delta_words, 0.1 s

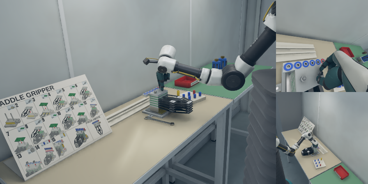R 96 415 1245, 0 100 -1, -13 1 99, 8, tips 14 30 124, 15 62 125, 7 45 63, -10 43 56, -22 42 51. Base. Camera 1394, -2 33 94, 100 7 0

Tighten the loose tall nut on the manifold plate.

R right 1 down 2 ccw 33 open 2t500499500i500503500r500500500l500500500 B500500500
